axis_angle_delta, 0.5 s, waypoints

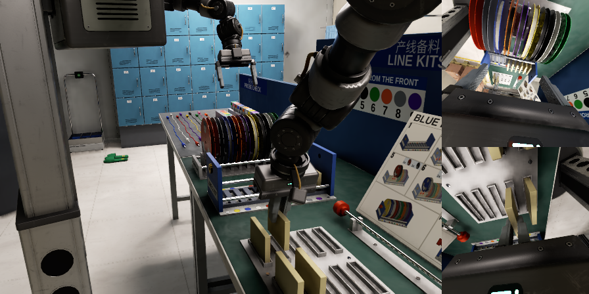R 296 -310 81, 8 33 -94, -97 24 0, 10. L 524 215 293, -12 -48 -87, 97 -24 0, 110. Base. Camera -99 -819 413, 45 85 -28, 88 -47 -3

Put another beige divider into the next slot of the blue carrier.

right position: 3.4 8.4 5.0; gripper: 0.0
left position: 0.0 0.0 0.0; rotation: -0.86 -0.49 -0.13 0.3
base: 0.0 0.0 0.0
